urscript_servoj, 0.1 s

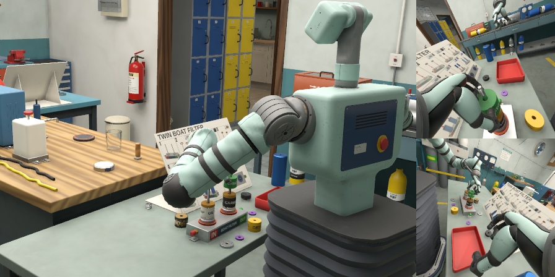R joints 26 68 -18 104 138 -93 3, 380 -272 229, -37 21 -91, 50 87 0, 36, tips 13 6 94, 13 73 95, 5 37 62. L joints 28 44 -34 118 91 -77 36, 366 81 154, -31 -30 -90, -69 72 0, 25, tips 13 -14 91, 13 -65 91, 5 -38 53. Torso joints 324. Base. Camera -837 1138 722, 76 -60 -26, -61 -79 4
servoj([0.4526, 1.1899, -0.3198, 1.8187, 2.4169, -1.6198, 0.0534]) # right
rq_move(141) # right
set_thumb([0.013, 0.006, 0.094]) # right
set_index([0.013, 0.073, 0.095]) # right
set_middle([0.005, 0.037, 0.062]) # right
servoj([0.4808, 0.7618, -0.5948, 2.0551, 1.5838, -1.3361, 0.6251]) # left
rq_move(177) # left
set_thumb([0.013, -0.014, 0.091]) # left
set_index([0.013, -0.065, 0.091]) # left
set_middle([0.005, -0.038, 0.053]) # left
set_torso([0.324])
set_base([0.000, 0.000, 0.0000])

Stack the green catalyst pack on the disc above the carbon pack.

servoj([0.4520, 1.1880, -0.3210, 1.8171, 2.4155, -1.6198, 0.0521]) # right
rq_move(140) # right
set_thumb([0.013, 0.006, 0.095]) # right
set_index([0.013, 0.073, 0.094]) # right
set_middle([0.005, 0.037, 0.061]) # right
servoj([0.4426, 0.7288, -0.6051, 2.0114, 1.5421, -1.3184, 0.5667]) # left
rq_move(223) # left
set_thumb([0.014, -0.026, 0.088]) # left
set_index([0.015, -0.052, 0.087]) # left
set_base([0.000, 0.000, 0.0003])
